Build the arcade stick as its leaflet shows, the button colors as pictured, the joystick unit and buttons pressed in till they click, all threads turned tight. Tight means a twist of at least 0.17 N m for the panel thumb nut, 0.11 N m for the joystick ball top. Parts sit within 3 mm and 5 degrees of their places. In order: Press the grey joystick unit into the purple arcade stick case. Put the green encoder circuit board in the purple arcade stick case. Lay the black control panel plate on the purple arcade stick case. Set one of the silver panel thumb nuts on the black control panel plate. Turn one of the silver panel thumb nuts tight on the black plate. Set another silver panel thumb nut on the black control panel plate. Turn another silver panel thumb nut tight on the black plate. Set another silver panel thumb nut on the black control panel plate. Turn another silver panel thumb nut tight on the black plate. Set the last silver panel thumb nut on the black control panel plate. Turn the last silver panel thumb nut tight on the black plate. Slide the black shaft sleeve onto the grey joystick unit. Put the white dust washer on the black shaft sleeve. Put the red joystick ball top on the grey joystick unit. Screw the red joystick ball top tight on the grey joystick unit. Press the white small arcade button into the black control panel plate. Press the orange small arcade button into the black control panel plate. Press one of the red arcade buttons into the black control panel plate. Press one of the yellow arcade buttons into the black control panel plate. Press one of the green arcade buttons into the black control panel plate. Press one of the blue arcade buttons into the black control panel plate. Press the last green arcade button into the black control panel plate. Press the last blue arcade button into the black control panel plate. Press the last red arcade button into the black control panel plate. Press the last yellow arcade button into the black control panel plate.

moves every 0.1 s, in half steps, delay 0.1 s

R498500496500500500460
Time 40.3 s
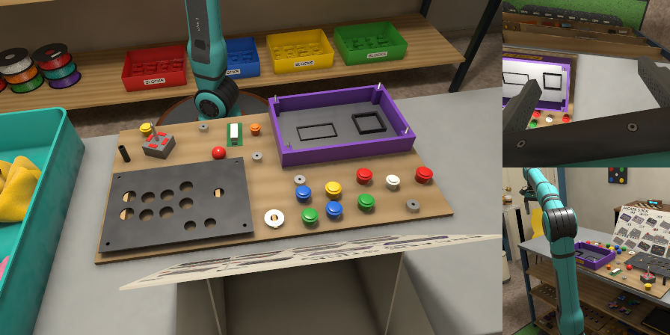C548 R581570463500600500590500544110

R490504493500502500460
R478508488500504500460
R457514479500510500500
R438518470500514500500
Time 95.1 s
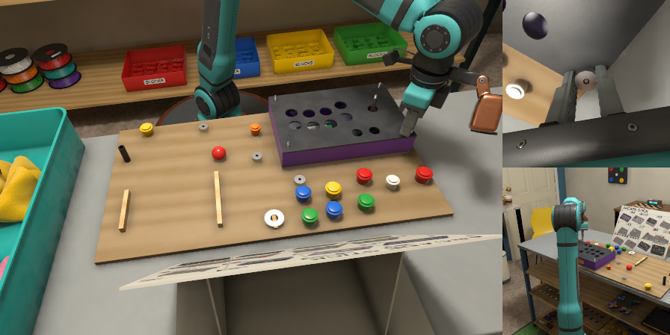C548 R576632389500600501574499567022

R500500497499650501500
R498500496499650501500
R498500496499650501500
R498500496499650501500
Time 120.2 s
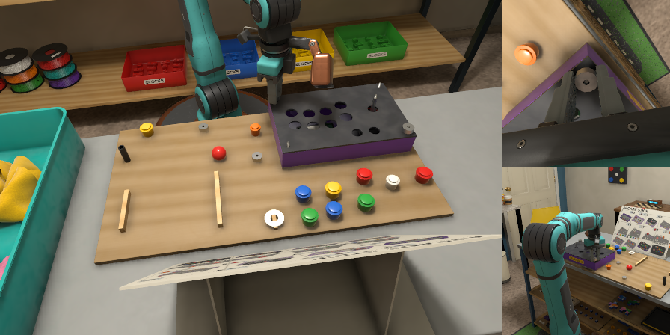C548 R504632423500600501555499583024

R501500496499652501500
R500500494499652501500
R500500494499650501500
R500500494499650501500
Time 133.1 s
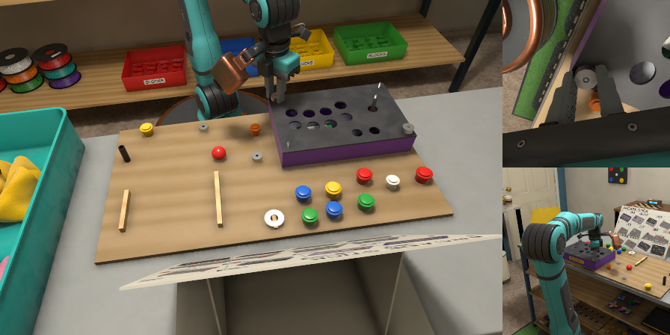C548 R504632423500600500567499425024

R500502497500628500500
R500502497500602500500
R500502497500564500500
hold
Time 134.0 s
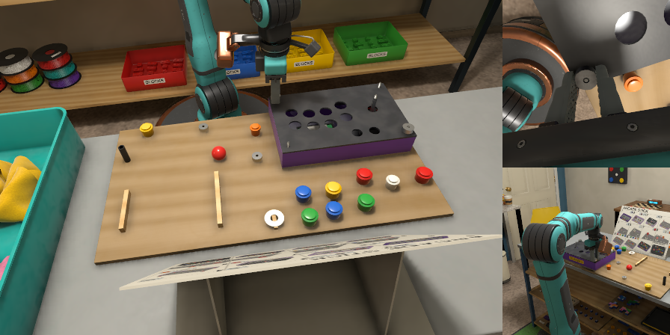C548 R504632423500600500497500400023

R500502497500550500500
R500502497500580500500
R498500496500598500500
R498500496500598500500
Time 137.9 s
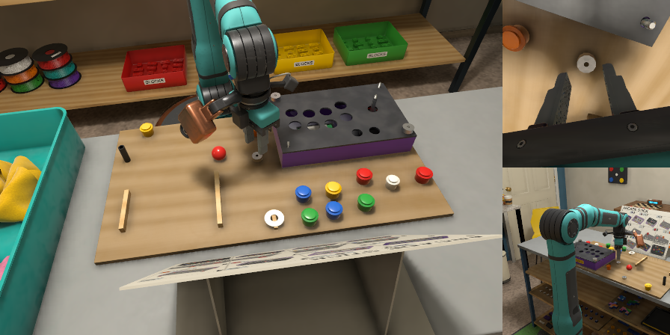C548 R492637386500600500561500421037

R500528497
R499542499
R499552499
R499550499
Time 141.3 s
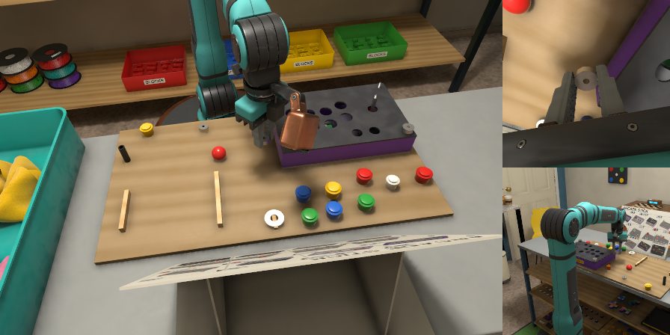C548 R497630385500600500555500584024

R532478489501378499500
R531482490501378499500
R529488489501378499500
R529490489500376500500
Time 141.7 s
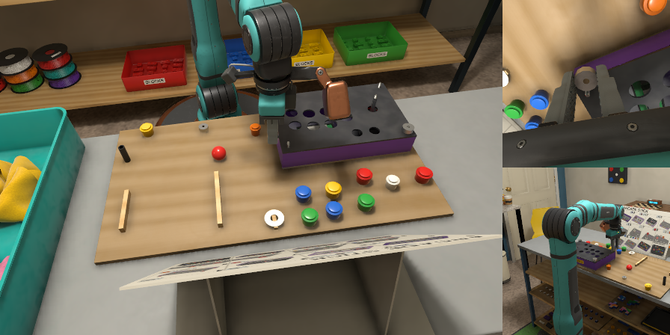C548 R502627384500600500491500600024

R526494489500376500500
R525498490500376500500
R521502492501378501500
R518504492501378501500
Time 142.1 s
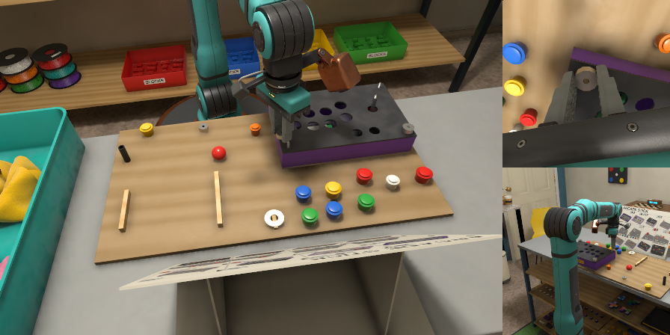C548 R507625382500600499430501572024

R515508492501378501500
R512510492500382500500
R508510494500400500500
R504508496501424501500
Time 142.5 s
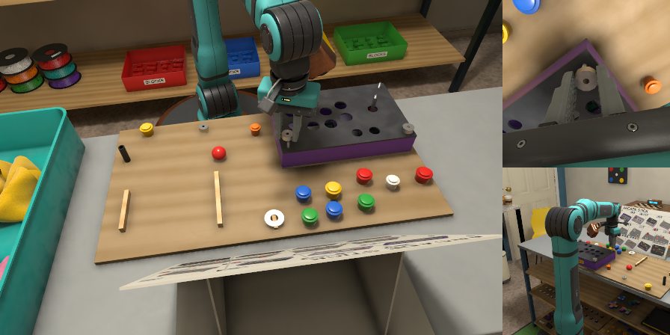C548 R509626382500600499401500514024

R501506499501454501500
R500504497501476501500
hold
hold
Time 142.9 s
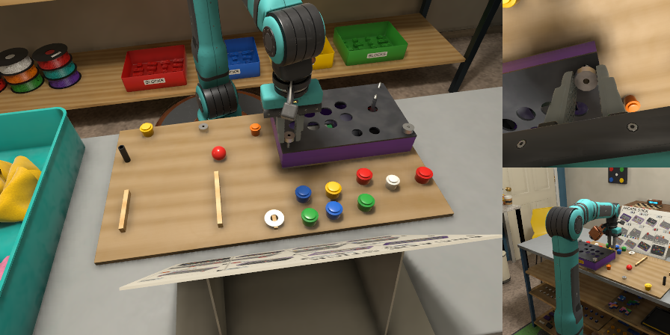C548 R510627381499600500401499488024

hold
hold
R500508497
R500516497
R500520497500498500500
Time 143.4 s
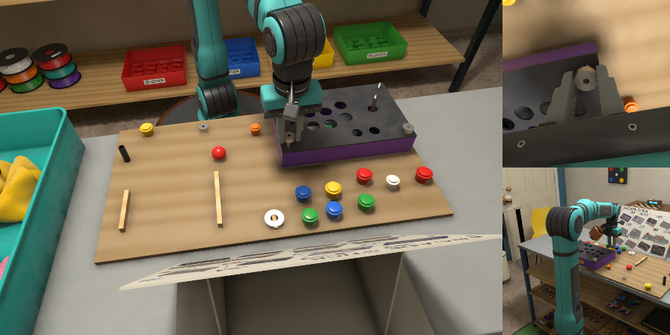C548 R510627381499600500401499487024

R500522497
R499522499
R499524499501500499500
R500526497
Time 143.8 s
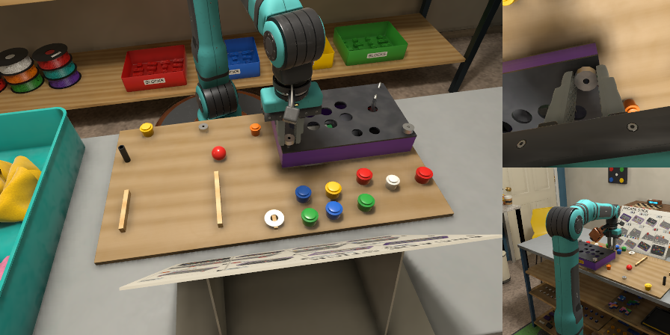C548 R509630381499600500401499486024

hold
hold
hold
R501504496500522500500
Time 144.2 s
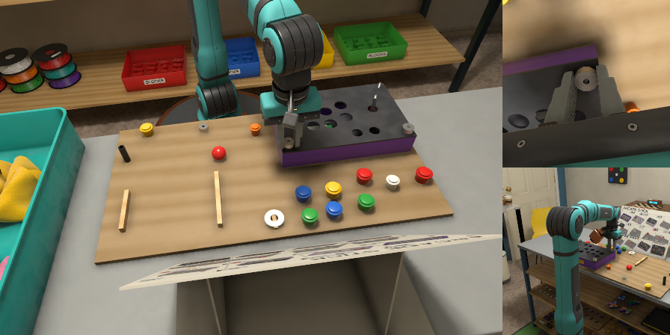C548 R509632381500600500401500486024

R501504496500548500500
R501504496500586500500
R501504496499616499500
R501504496499636499500
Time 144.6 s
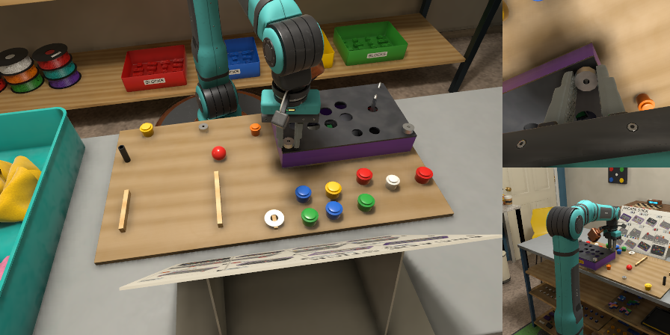C548 R509632381499600500403499523024

R501504496499646499500
R501504496499650499500
R503504497500652500500
R503504497500652500500
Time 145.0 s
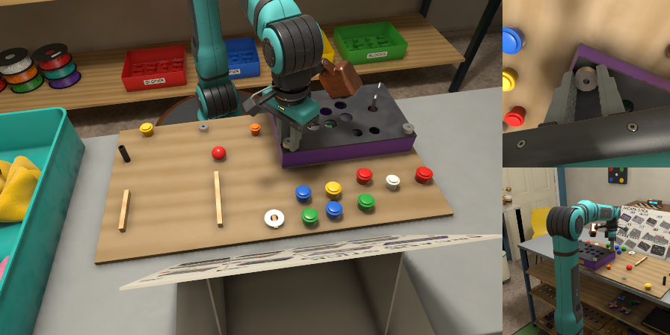C548 R509632382500600500440499580024

R503504497500652500500
R503504497499652501500
R501504496499652501500
R501504496497652500500
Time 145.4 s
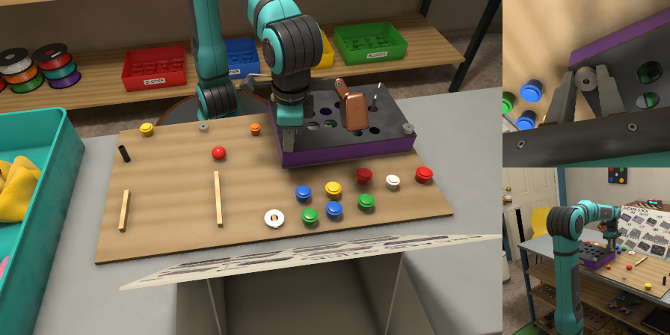C548 R509632382499600501529499596024

R501504496499652499500
R501504496497652500500
R501504496499652501500
R501504496499652501500
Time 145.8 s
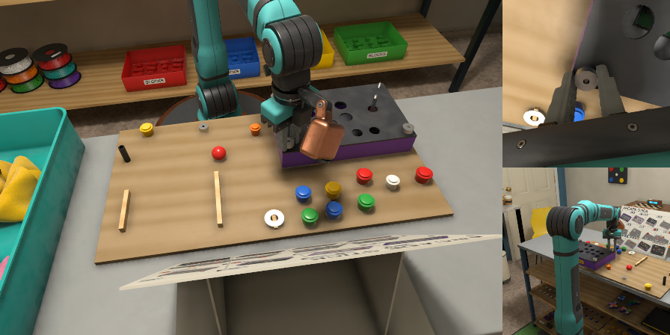C548 R509632382500600501590500544024

R501504496499652501500
R501504496499652501500
R501504496499650501500
R501504496499650501500
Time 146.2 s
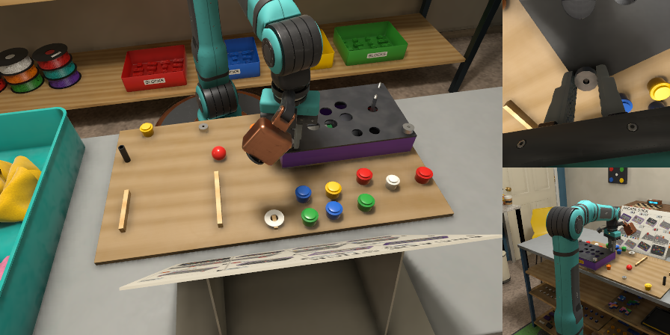C548 R509632382500600500593500464024

R501504496500652500500
R501504496500652500500
R501502496500652500500
R501502496500652500500
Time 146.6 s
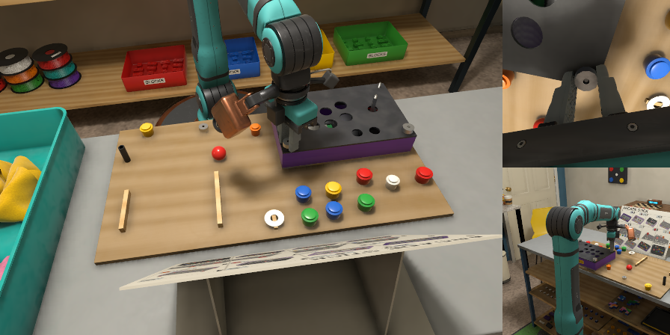C548 R509632382500600500537500407024

R501502496500652500500
R501502496500652500500
R501502496500648500500
R501502496500628500500
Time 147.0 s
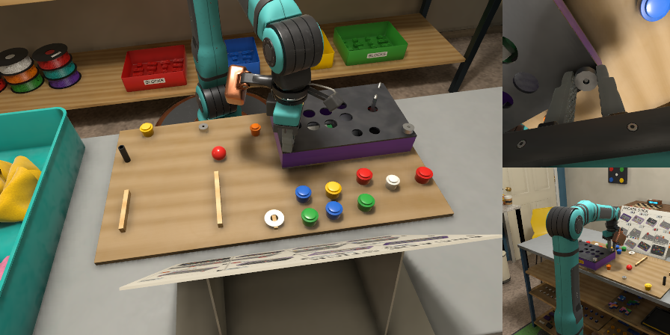C548 R509632382499600500457500410024

R501502496500598500500
R501502496500542500500
R501502496500486497510
R501502496500430497509
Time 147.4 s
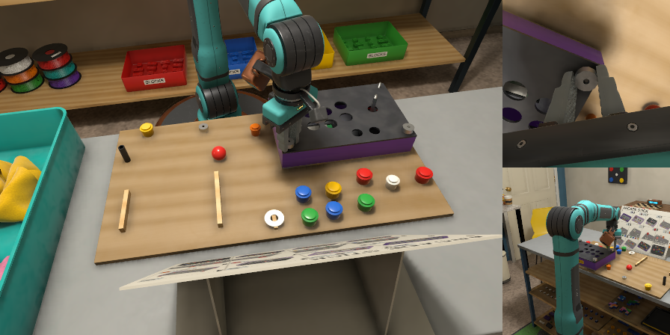C548 R509632381499600500429500430030

R500502497501390499500
R499502499500366500500
R499502499500354500500
R500502497500350500500
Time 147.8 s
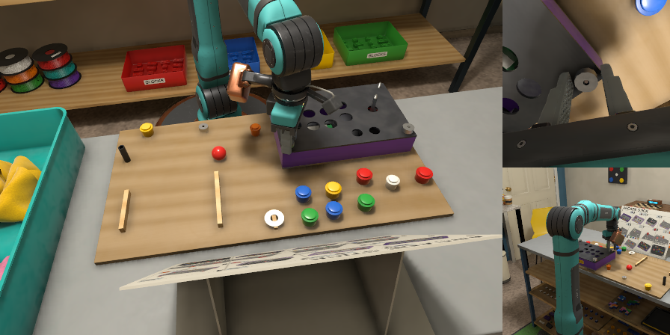C548 R510632381500600500476500403033

R500502497500350500500
R500502497500350500500
R499502499499350499500
R499502499499350499500
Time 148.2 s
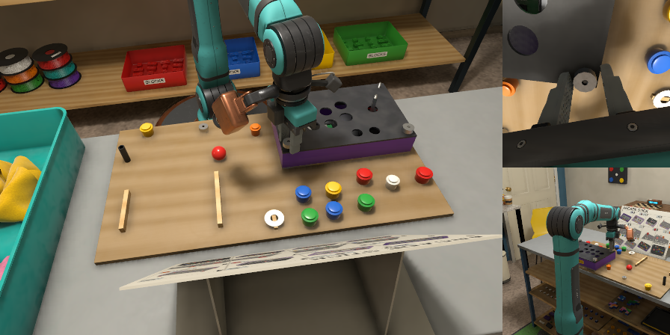C548 R510632381500600500555500416033

R499502499499350499500
R500502497500350500500
R500502497500350500500
R498502496500350500500
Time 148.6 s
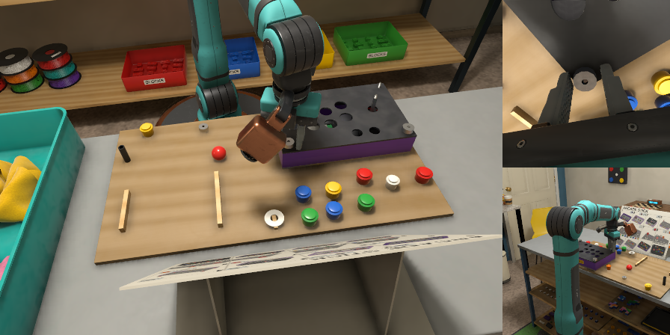C548 R510632381500600500600500494033

R497502497501350499500
R497502497501350499500
R499502499501350499500
R500502497501350499500
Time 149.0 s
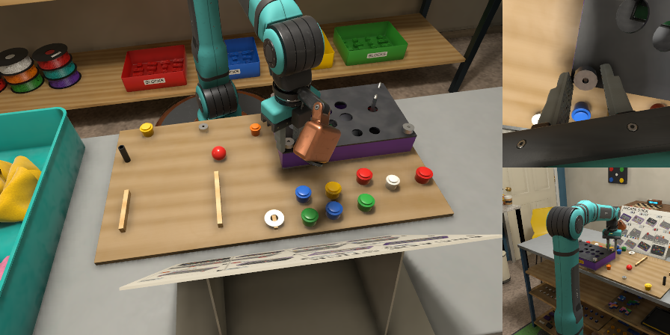C548 R510632381499600500572500569033

R500502497501350499500
R500502497501350499500
R500502497501350499500
R499502499501350499500
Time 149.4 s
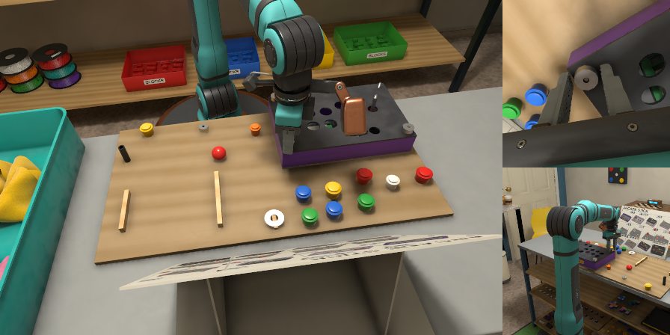C548 R510632381499600500499500600033

R498502496501350499500
R498502496501350499500
R498502496500350500500
R500502497500350500500
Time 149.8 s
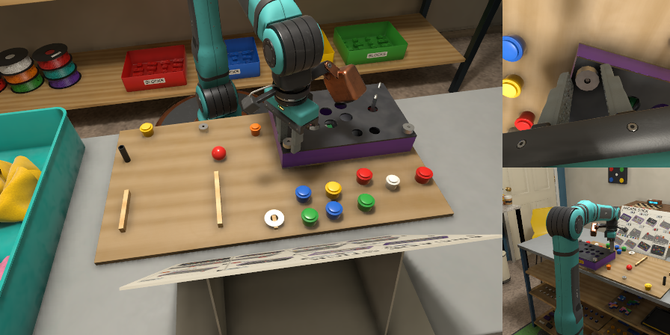C548 R510632381500600500426500567033

R499502499500352500500
R499502499501372501500
R499502499501400501500
R500502497501436501500
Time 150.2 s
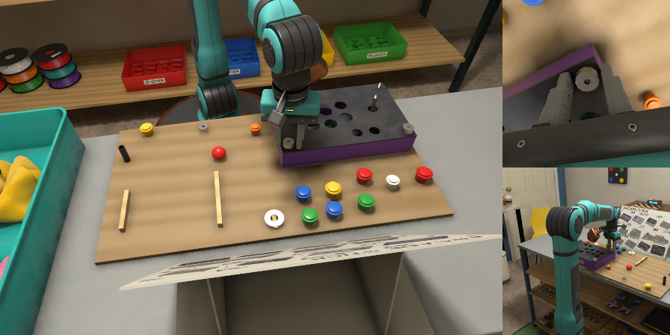C548 R509632381500600500400500501033

hold
hold
hold
hold
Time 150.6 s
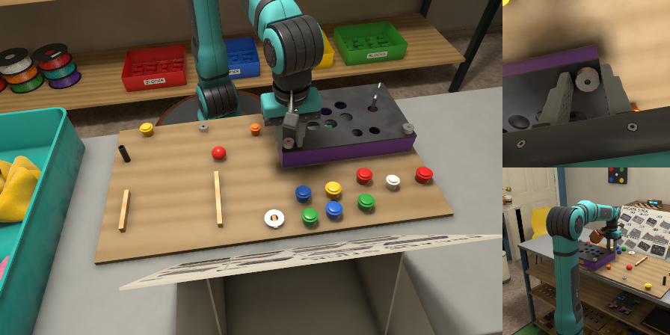C548 R510632381500600500401500486033

hold
R499502499500522500480
R499502499500548500500
R501502499500586500500
R501502499500616500500
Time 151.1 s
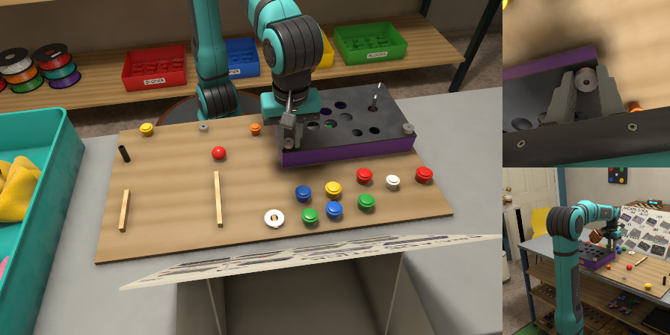C548 R509632381499600500400499500024

R501502499500638500500
R501502499500648500500
R501502499499650499500
R503502497499652499500
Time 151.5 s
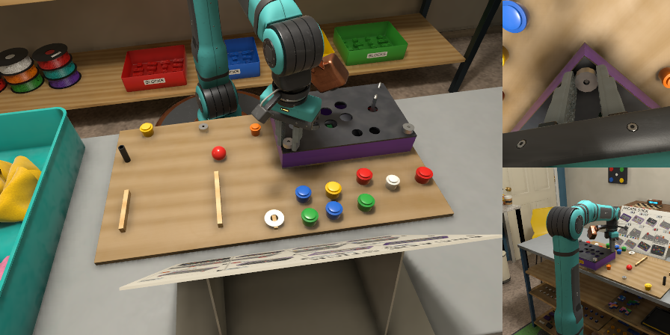C548 R509632381499600500419499559024

R503502497499652499500
R503502497499652499500
R503502497499652499500
R503502497499652499500
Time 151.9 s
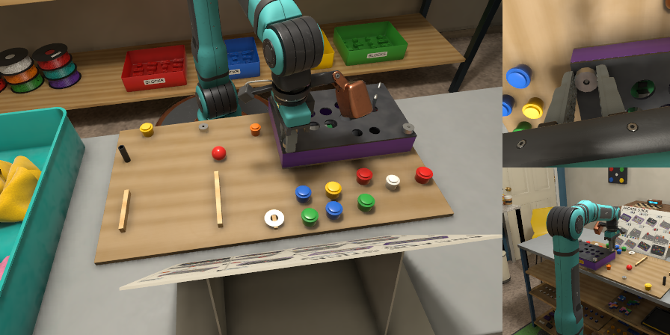C548 R509632382499600501498499600024

R504502496499652499500
R504502496497650500500
R504500496497650500500
R503500494497652500500
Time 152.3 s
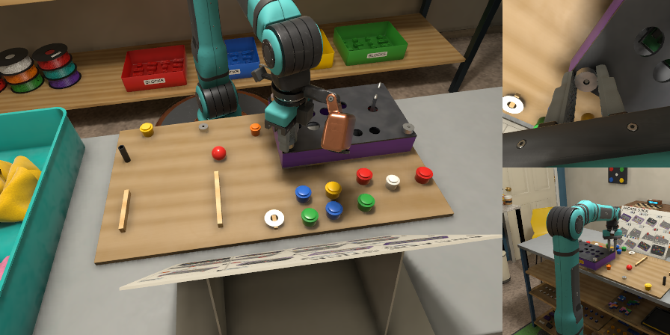C548 R509632382500600501572500569024

R503500494497652500500
R503500494499652501500
R503500494499652501500
R503500494499652501500
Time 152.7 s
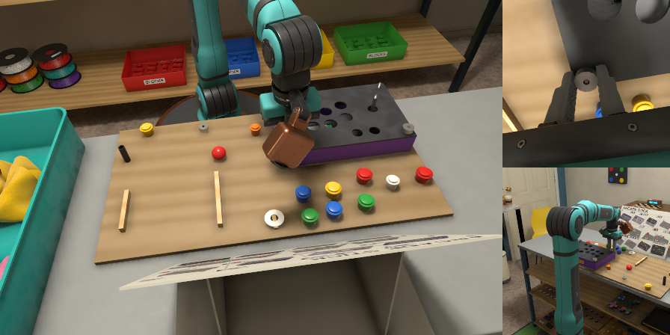C548 R509632382500600501600500494024

R501500496499652501500
R501500496499652501500
R501500496500652500500
R500500494500650500500
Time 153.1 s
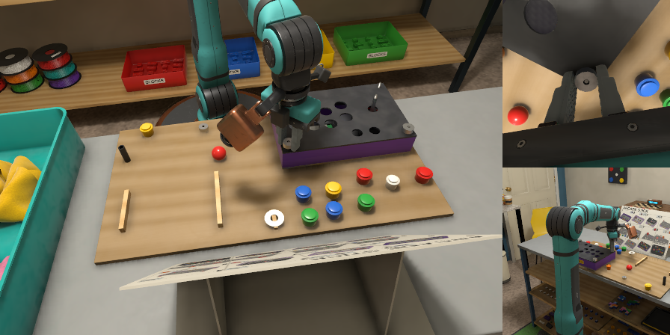C548 R510632382500600500563500423024

R500500494500650500500
R500500494500652500500
R501500496500652500500
R500500497500648500500
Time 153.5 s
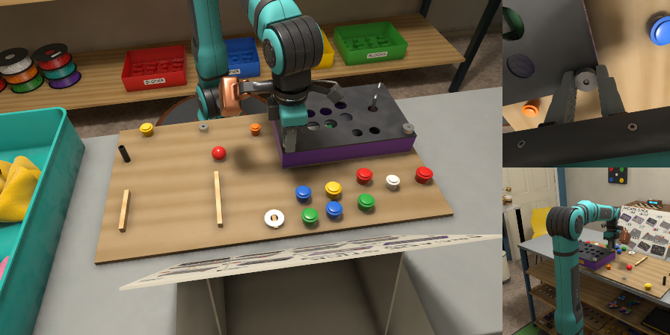C548 R510632382500600500486500401024

R500500497500628500500
R500500497500598500500
R500500497500542500500
R500500497500486500510
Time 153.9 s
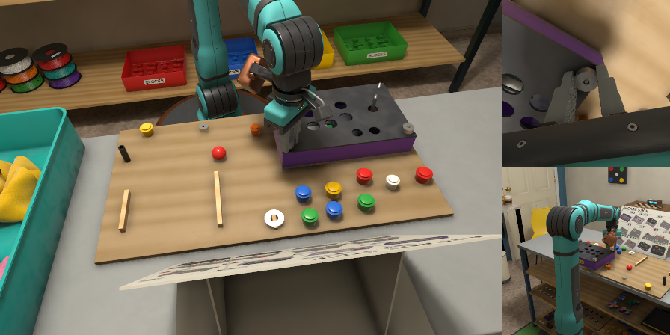C548 R509632381500600500428500430024

R500500497500430500509
R500500497500390500500
R500502497500366500500
R500502497500354500500
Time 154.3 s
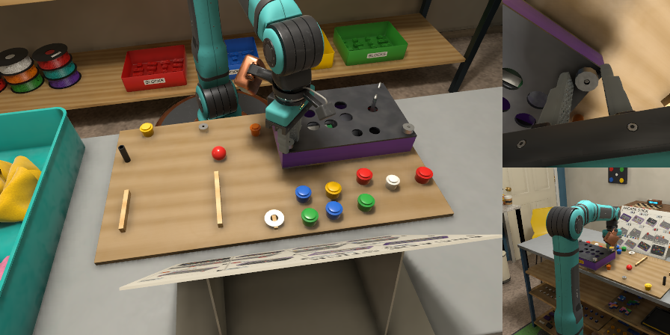C548 R510632381500600500457500410033

R499502499500350500500
R499502499500350500500
R499502499500350500500
R500502497500350500500
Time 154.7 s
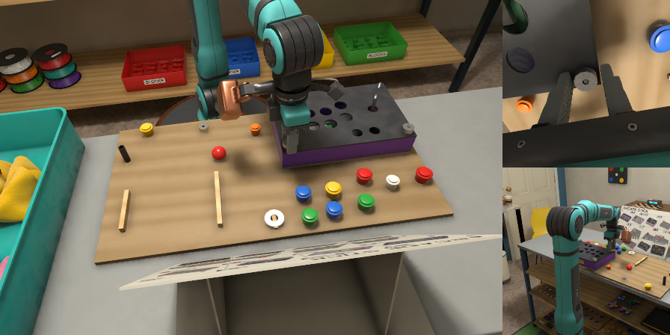C548 R510632381500600500536500407033

R500502497500350500500
R498502496500350500500
R497502497499350499500
R499502499500350497500
